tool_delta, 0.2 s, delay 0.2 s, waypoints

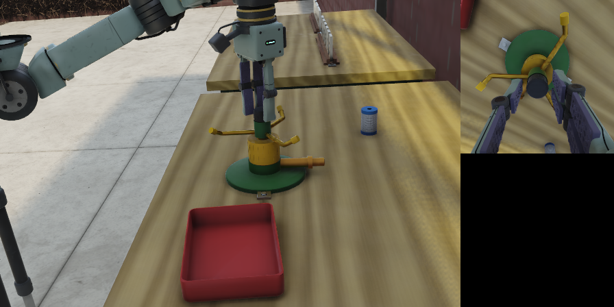R 31 297 851, 0 100 0, -44 0 90, 40. Base. Camera 431, -3 41 91, 100 8 0

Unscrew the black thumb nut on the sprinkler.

R500500502500500500476 B500500500
